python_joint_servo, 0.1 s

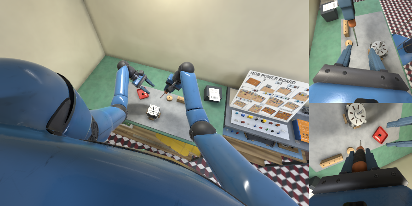R joints -31 40 62 18 -92 30, 573 155 229, -3 34 -94, -4 94 34, 30. L joints 27 25 71 49 -110 60, 545 275 203, 6 -76 -64, -96 14 -25, 50. Torso joints 803. Base. Head 25 60. Camera 92 27 912, 45 21 -87, 43 -90 0
right.servo_j([-0.537, 0.694, 1.078, 0.309, -1.611, 0.528])
right.gripper.move(0.030)
left.servo_j([0.472, 0.434, 1.231, 0.856, -1.928, 1.048])
left.gripper.move(0.050)
torso.move(0.803)
base.move(0.000, 0.000, 0.000)
head.move(0.441, 1.053)

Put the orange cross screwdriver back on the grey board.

right.servo_j([-0.509, 0.685, 1.079, 0.337, -1.593, 0.486])
right.gripper.move(0.024)
left.servo_j([0.444, 0.484, 1.105, 0.997, -1.902, 1.237])
head.move(0.438, 1.053)
